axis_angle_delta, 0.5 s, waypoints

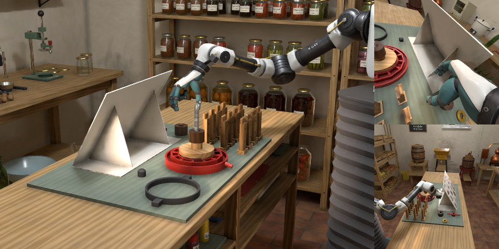R 525 -501 148, 9 24 -97, 95 -31 1, 68, tips 15 5 124, 24 88 125, 7 88 125, -10 40 66, -21 39 59. Base. Camera 1571 1017 639, -54 -79 -29, -82 57 0

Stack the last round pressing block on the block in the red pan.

position: -3.6 -9.2 -6.3; rotation: -0.44 0.19 0.88 8.4; gripper: 6.8; thumb: 0.0 0.0 0.0; index: 0.0 0.0 0.0; middle: 0.0 0.0 0.0; ring: 0.0 0.0 0.0; little: 0.0 0.0 0.0
base: 0.0 0.0 0.0
